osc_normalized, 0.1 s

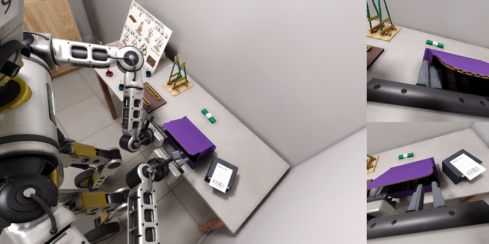R 417 -157 144, 77 24 -59, 30 -96 0, 19. L 446 19 86, 89 28 -35, 30 -95 0, 2. Base. Camera 248 -371 783, 31 46 -83, 91 -40 11

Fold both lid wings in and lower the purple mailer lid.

[-0.023, 0.083, 0.044, -0.051, 0.148, -0.002, 0.66, 0.000, 0.000, 0.000, 0.000, 0.000, 0.000, 1.00, 0.000, 0.000, 0.000]
